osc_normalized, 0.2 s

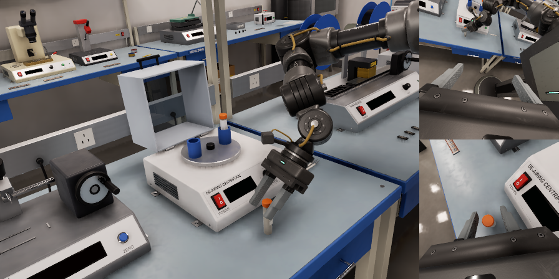R 495 -455 74, 65 -17 -74, -25 -97 0, 49. L 416 42 412, -26 -73 -63, -97 19 18, 110. Camera 971 3 545, -55 -72 -41, -77 64 -9

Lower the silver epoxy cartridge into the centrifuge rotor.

[0.000, 0.000, 0.000, 0.000, 0.000, 0.000, 0.11, 0.000, 0.000, 0.000, 0.000, 0.000, 0.000, -1.00]
